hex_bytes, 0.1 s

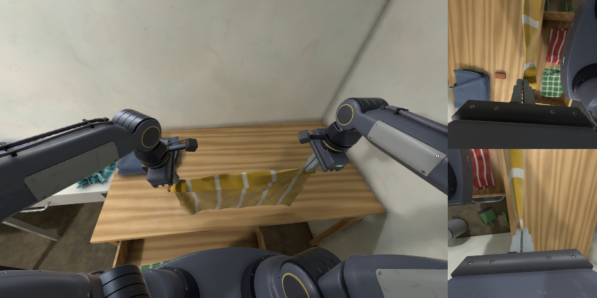R 268 450 312, -8 99 10, -11 -11 99, 2. L -145 451 270, 9 99 12, 10 11 -99, 2. Base. Head -6 49. Camera 1597, 0 76 65, 100 0 0

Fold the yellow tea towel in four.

7FF77184581F7FE7FFFDB7F788D8477D38097FAFF0800800800800800
